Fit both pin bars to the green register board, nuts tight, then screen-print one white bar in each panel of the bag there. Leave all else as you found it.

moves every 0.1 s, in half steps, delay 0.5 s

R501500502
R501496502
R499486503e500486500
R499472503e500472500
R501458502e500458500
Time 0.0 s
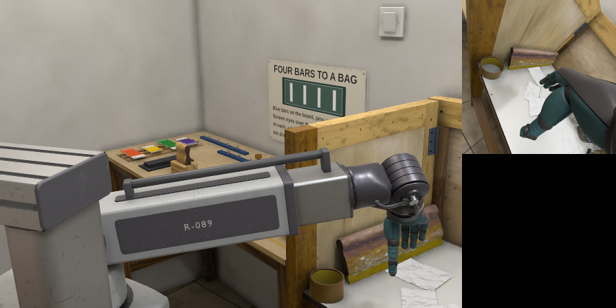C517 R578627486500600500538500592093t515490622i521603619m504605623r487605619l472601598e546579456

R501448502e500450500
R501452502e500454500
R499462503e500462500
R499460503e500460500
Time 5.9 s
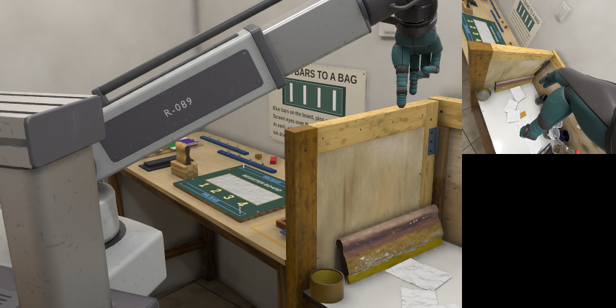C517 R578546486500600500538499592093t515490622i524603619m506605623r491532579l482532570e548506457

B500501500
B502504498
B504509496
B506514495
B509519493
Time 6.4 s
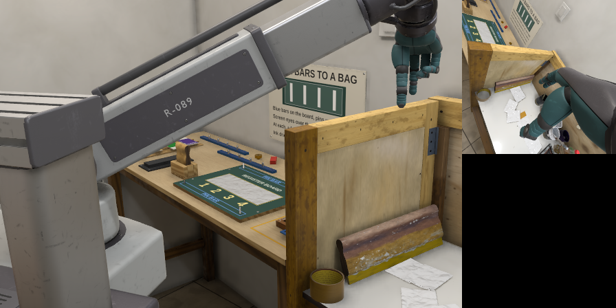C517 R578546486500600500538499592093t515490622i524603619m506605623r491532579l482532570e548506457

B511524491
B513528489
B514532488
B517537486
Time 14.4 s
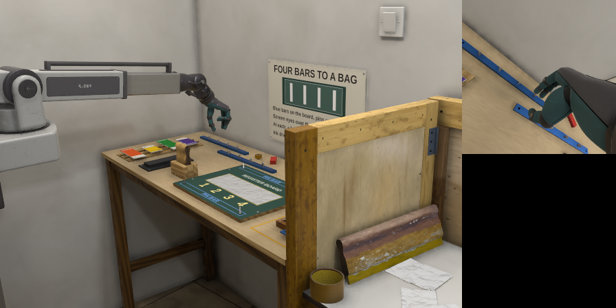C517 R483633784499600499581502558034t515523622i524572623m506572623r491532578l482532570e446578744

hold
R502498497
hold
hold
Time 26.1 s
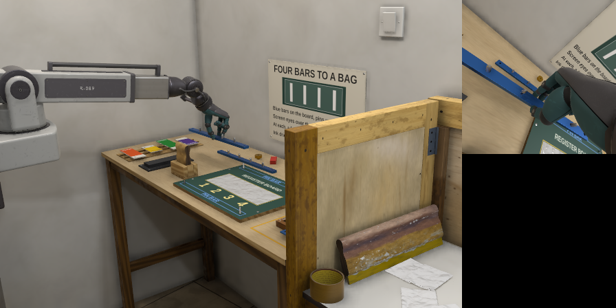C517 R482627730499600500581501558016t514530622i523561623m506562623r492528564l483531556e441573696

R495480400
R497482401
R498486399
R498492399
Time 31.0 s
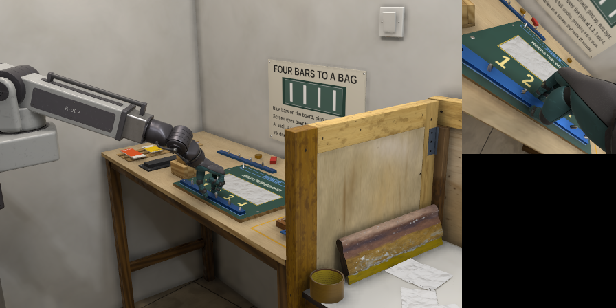C517 R479653649498600500582501557017t515530622i523561623m506562622r492528564l483531556e436594633

Rt500495500i499506500m500505500l500500501
Rt500493500i500510500m500511500r499501505l500500502
Rt501493500i500508500m500512500r499501505l500500508
Ri501504500m500511500r499503507l500501510
Rt501499500m501507500r499502508l499501507
R502480504t500502500r499501507l500500503
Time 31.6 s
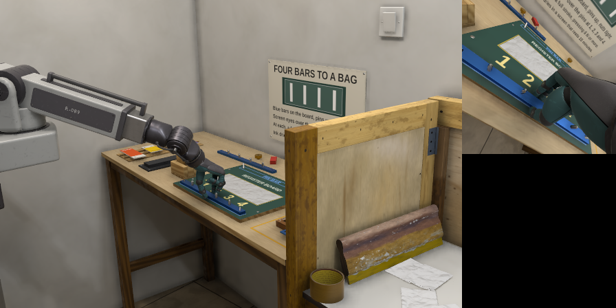C517 R479653649498600500582501557021t514527622i523563623m506563623r492528564l483531557e436595633

R504450509l500501502
R511446538m500496501r500500502l500501505
R521468571m500494501
R530488598m500495500l500500502
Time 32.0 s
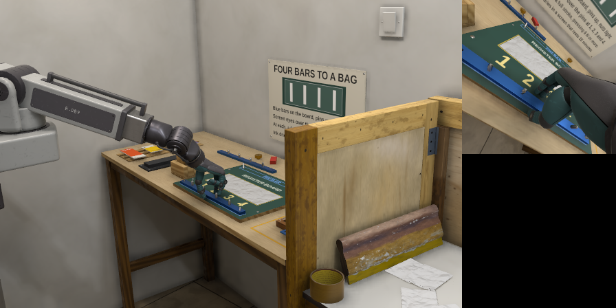C517 R479653649498600500582501557038t515520622i523572623m506576622r492530572l483531564e436595633

R536496611498498499500l500500502
R536498615l500500501
R536500615
R536500615
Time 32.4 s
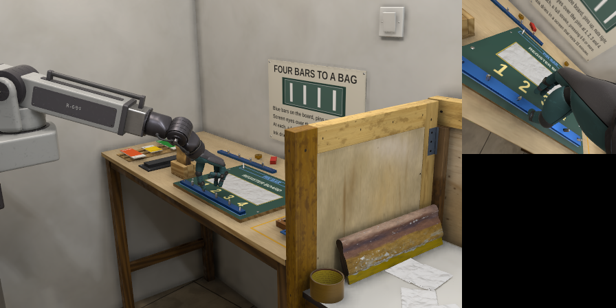C517 R479645653498600500582501557037t515522622i524572623m507578623r491531577l482532567e436588635

R536500618
R535500617
R536500615
R537500614
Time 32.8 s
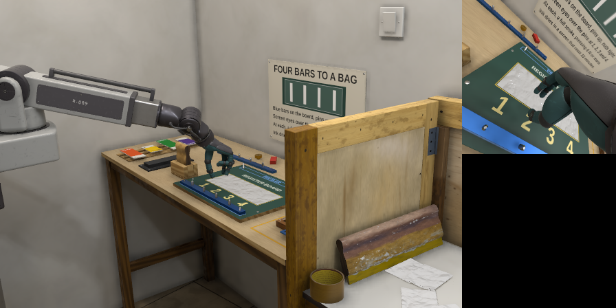C517 R486644675498600499582502558035t515522622i524572623m507573623r491531578l482532570e443587654

R536500615501498498500
R536500615
R535500617
R534500614
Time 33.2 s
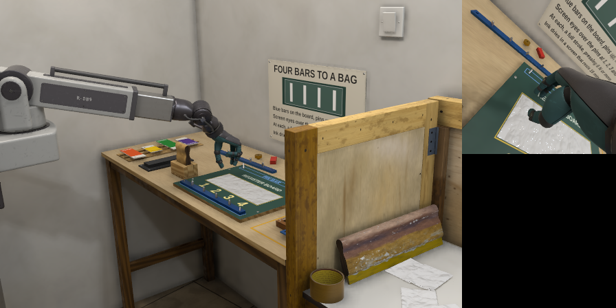C517 R494644703498600499582502558035t515522622i524572623m507573623r491531578l482532570e453587679

R533500611
R525500580
R512500534
hold
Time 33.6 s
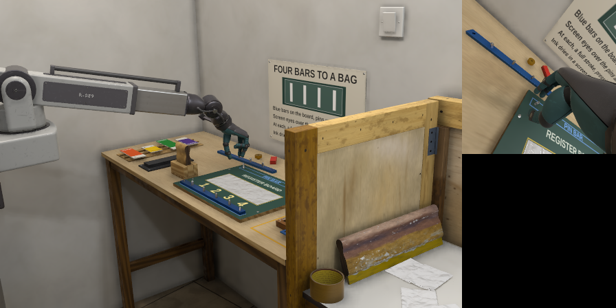C517 R501644725499600499581502559035t515522622i524572623m507573623r491531578l482532570e459588696

hold
hold
R501500498
hold
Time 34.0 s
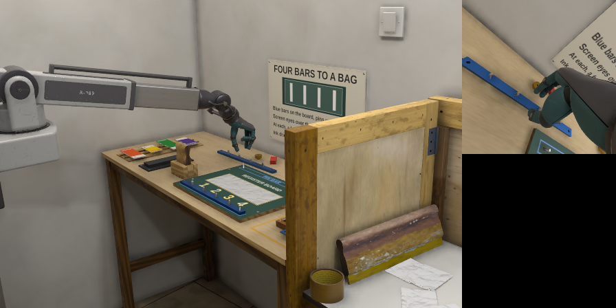C517 R507644747499600499581502559035t515523622i524572623m507573623r491531578l482532570e466588715

R500500496
hold
hold
hold
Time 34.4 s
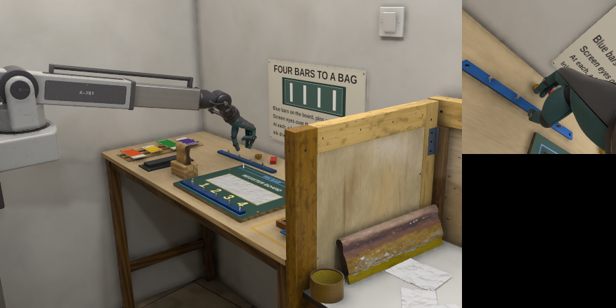C517 R507644747499600499581501559035t515522622i524572623m507573623r491531578l482532570e467588716

R507536500500498500500
R512568500
R511568502
R504546500
R500524500
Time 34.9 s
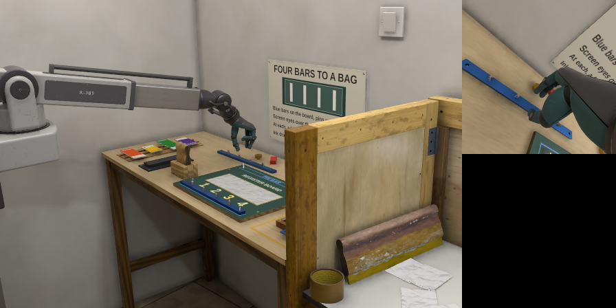C517 R507644747499600499581501559035t515523622i524572623m507573623r491531578l482532570e466588715

hold
hold
hold
Rt500503500i500496500m500497500
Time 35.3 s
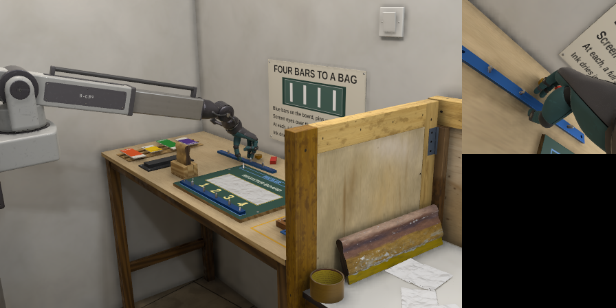C517 R509656747499600499580501559035t515523622i524572623m507573623r491531578l482532570e469599716

Rt500505500i500494500m500496500
Ri500494500
Rt500505500i500494500m500496501
Rt500505500i500494500m500496501
Rt500506500i500494499m500495500
Rt500506500i500499500m500495500
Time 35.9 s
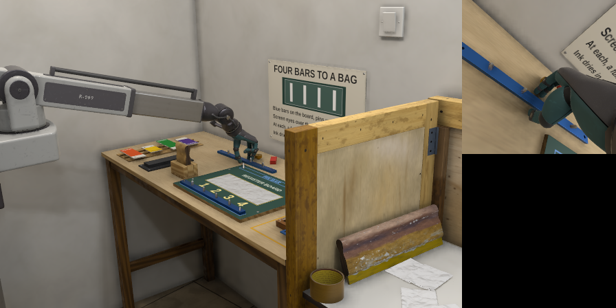C517 R509656747499600499581501559034t515523622i524571623m507573623r491531578l482532570e469600716

Rt500506500i500501500m500494500
Rt500501499m500495500
Rt500502499i500499500m500499500
Rt501512496i499494499m499495498r500500498l501500499
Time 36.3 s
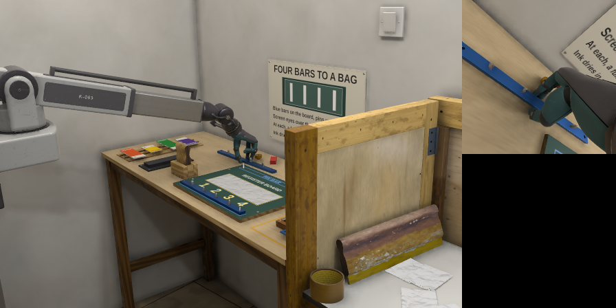C517 R509656747499600499581501559024t515527622i524563623m507568623r491531578l482532570e469599716

Rt502522492i498489497m499492496r500499496l501499497
Rt503528489i498486497m499488495l502499496
Rr500499496l502499496
Rr500499496l502500496
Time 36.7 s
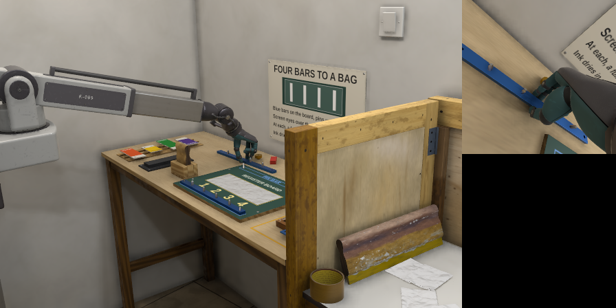C517 R509656747499600499581501559020t515528622i524564623m507563623r491531578l482532570e469600716

Rt503526490r500499496l501499496
Rr500499496l501499496
Rr500499496l500499496
Rr500499496
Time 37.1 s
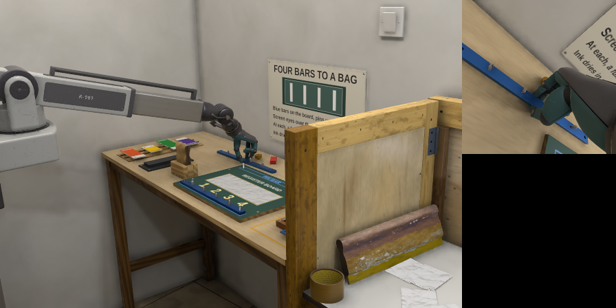C517 R508656747499600499581501559017t515530622i524561623m506562622r491530575l483531566e468600716

R501502498r500499496
R501496498r500499496l500501499
R501488498
R502478501r500500496l500501499
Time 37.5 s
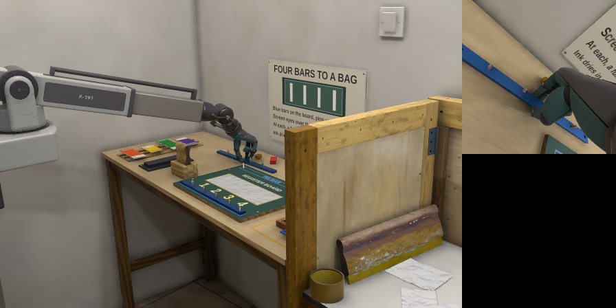C517 R508656747499600499581501559016t515530622i524561623m506562622r492529570l484530560e468600716

R500472500
R500468500
R501474498
R501486498
hold
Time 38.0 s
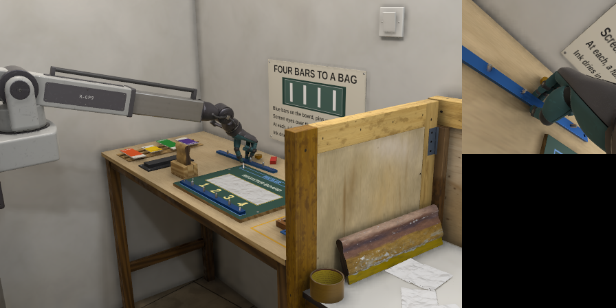C517 R509655747499600499581501559016t514530622i524561623m506562623r492528567l483531558e468598716

hold
R505470492
R511448476
R521456445499502502500
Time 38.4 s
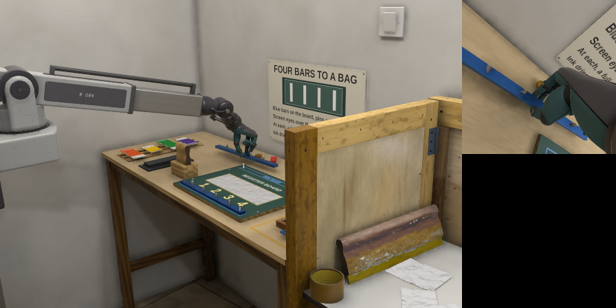C517 R508650747499600499581501559016t514530622i524561623m506562623r492528565l483531557e468594716

R531482418
R535498404499502502500
R537500400497504501500
R537500400496504502500
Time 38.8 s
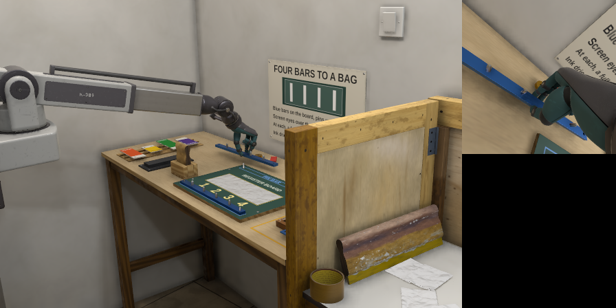C517 R509648747499600499581501559016t514530622i524561623m506562623r492528565l483531557e468592715

R537500400t505526489m499488494r500501498l501500500
R537500400497504501500
R536500402497504501500
R536500402497504501500
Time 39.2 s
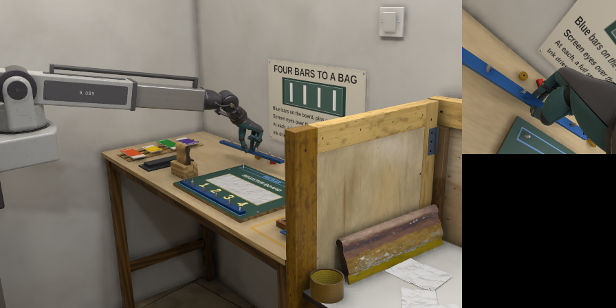C517 R515642729498600499581502558016t514530622i524561623m506562623r492528565l483531557e475587698

R535502404
R530510420499502502500
R524520437
R513516465497502501500
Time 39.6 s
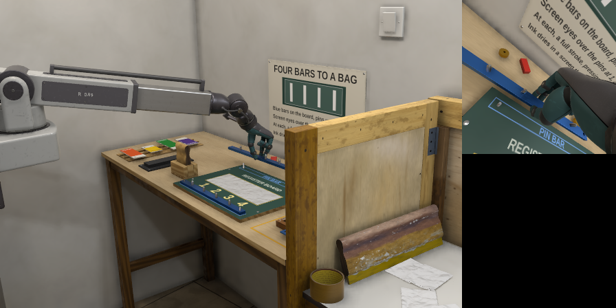C517 R523642708497600497583504556016t515530622i524561623m506562622r492529565l483531556e482587681

hold
hold
hold
hold
